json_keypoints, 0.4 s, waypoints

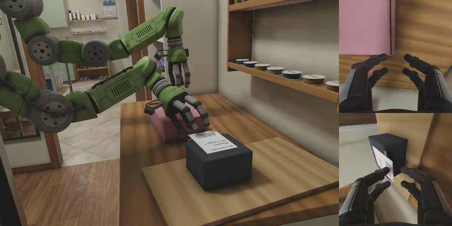R 516 -244 931, 34 -76 -55, 0 59 -81, 23, tips 19 -20 147, 18 20 147, -18 20 146, -18 -20 146. L 602 117 977, 7 0 -100, 3 100 0, 35, tips 19 26 146, 18 -26 146, -18 -25 146, -18 25 146. Base. Camera 257 -815 1193, 28 90 -32, 95 -32 -6
{"right": {"points": [475.4, -152.6, 997.3, 515.6, -256.9, 948.6, 515.7, -231.5, 913.7], "thumb": [18.7, -19.6, 146.8], "index": [18.4, 19.6, 146.7], "middle": [-18.4, 20.0, 146.3], "ring": [-18.4, -20.1, 146.2]}, "left": {"points": [593.7, 118.0, 1096.7, 603.0, 145.0, 976.9, 601.5, 89.7, 977.0], "thumb": [18.8, 25.7, 146.4], "index": [18.4, -25.6, 146.5], "middle": [-18.4, -25.4, 146.4], "ring": [-18.4, 25.1, 146.2]}, "base": [0.0, 0.0, 0.000]}

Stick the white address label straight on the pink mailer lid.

{"right": {"points": [473.4, -174.0, 999.6, 514.0, -275.6, 947.4, 513.8, -255.2, 919.1], "thumb": [18.7, -14.6, 146.8], "index": [18.4, 14.6, 146.7], "middle": [-18.4, 16.0, 146.3], "ring": [-18.4, -16.1, 146.2]}, "left": {"points": [594.4, 117.4, 1096.4, 603.6, 144.5, 976.6, 602.1, 89.1, 976.8], "thumb": [18.8, 25.9, 146.4], "index": [18.4, -25.5, 146.5], "middle": [-18.4, -25.8, 146.4], "ring": [-18.4, 25.4, 146.3]}, "base": [-0.4, 0.4, 0.000]}
